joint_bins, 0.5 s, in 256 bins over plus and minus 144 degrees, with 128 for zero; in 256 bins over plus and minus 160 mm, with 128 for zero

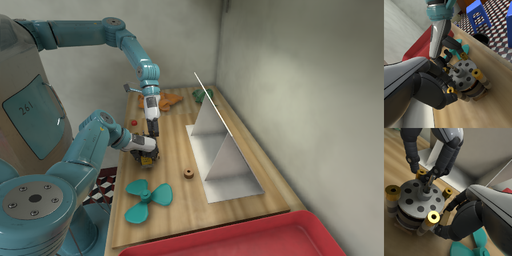R joints 72 34 -97 122 24 -78 102, 421 -63 67, -2 18 -98, 100 -2 -2, 18, tips 16 22 125, 19 67 125, 6 45 62. L joints 96 30 -110 98 103 -35 -28, 453 30 111, 1 0 -100, -8 100 0, 8, tips 14 -34 124, 23 -57 125, 6 -57 125. Torso joints 319. Base. Camera 482 -548 547, 16 79 -60, 98 -20 1

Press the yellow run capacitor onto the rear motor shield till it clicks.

129 128 129 129 130 127 128 8 127 120 132 127 134 132 128 128 128 128 128 128 128 128 128 128 0 128 128 128 128 128 128 128 128 128 128 128 128 128
